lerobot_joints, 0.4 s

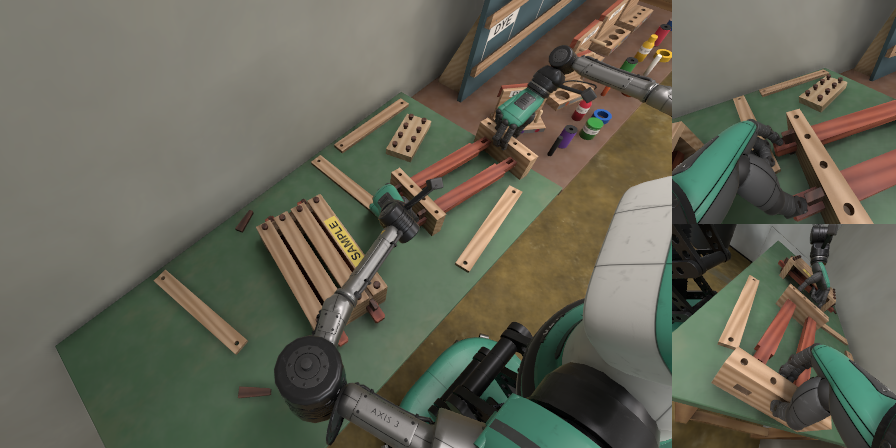R joints 91 80 -89 73 131 -82 -93, 460 -462 69, 1 4 -100, 18 98 4, 22, tips 14 27 124, 23 64 126, 6 64 125, -10 43 56, -22 41 51. L joints 92 26 -97 101 48 -45 92, 522 -111 60, -9 -50 -86, -99 17 0, 55, tips 16 1 124, 15 -95 125, 6 -43 74, -10 -40 66, -21 -39 59. Torso joints 202. Base. Camera 227 330 828, 42 -32 -85, -68 -73 -6
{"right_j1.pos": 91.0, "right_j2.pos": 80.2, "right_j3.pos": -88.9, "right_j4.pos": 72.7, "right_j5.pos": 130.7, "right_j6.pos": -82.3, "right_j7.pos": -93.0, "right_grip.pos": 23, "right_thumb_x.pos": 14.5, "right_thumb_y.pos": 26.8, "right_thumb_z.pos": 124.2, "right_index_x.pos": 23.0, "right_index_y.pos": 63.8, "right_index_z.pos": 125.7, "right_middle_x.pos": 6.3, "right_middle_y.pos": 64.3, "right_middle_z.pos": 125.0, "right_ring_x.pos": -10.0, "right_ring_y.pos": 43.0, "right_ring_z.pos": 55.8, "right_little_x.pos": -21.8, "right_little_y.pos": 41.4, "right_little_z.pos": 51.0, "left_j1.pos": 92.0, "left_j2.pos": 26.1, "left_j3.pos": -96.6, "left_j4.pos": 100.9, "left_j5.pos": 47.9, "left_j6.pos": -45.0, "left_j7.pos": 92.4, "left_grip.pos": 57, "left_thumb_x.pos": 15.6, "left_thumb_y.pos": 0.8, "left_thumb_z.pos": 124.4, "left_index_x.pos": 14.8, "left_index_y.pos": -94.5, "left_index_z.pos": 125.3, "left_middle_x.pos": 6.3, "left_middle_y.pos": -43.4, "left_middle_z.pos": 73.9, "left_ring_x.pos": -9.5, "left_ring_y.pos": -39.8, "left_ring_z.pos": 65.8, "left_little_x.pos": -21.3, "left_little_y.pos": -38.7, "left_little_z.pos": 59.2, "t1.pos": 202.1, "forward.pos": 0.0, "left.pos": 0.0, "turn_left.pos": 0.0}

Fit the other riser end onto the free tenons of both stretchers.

{"right_j1.pos": 90.4, "right_j2.pos": 79.7, "right_j3.pos": -88.1, "right_j4.pos": 76.4, "right_j5.pos": 131.0, "right_j6.pos": -80.1, "right_j7.pos": -90.2, "right_grip.pos": 7, "right_thumb_x.pos": 18.3, "right_thumb_y.pos": 55.9, "right_thumb_z.pos": 113.4, "right_index_x.pos": 20.9, "right_index_y.pos": 46.5, "right_index_z.pos": 119.6, "right_middle_x.pos": 5.5, "right_middle_y.pos": 52.5, "right_middle_z.pos": 120.4, "right_ring_x.pos": -10.1, "right_ring_y.pos": 43.3, "right_ring_z.pos": 55.6, "right_little_x.pos": -21.4, "right_little_y.pos": 41.4, "right_little_z.pos": 51.0, "left_j1.pos": 91.5, "left_j2.pos": 25.9, "left_j3.pos": -97.0, "left_j4.pos": 100.5, "left_j5.pos": 47.1, "left_j6.pos": -44.9, "left_j7.pos": 92.5, "left_grip.pos": 55, "left_thumb_x.pos": 9.8, "left_thumb_y.pos": -1.2, "left_thumb_z.pos": 124.3, "left_index_x.pos": 13.7, "left_index_y.pos": -94.1, "left_index_z.pos": 125.3, "left_middle_x.pos": 6.3, "left_middle_y.pos": -43.5, "left_middle_z.pos": 73.5, "left_ring_x.pos": -9.5, "left_ring_y.pos": -39.8, "left_ring_z.pos": 65.8, "left_little_x.pos": -21.4, "left_little_y.pos": -39.2, "left_little_z.pos": 58.6, "t1.pos": 201.7, "forward.pos": 0.0, "left.pos": 0.0, "turn_left.pos": 0.0}
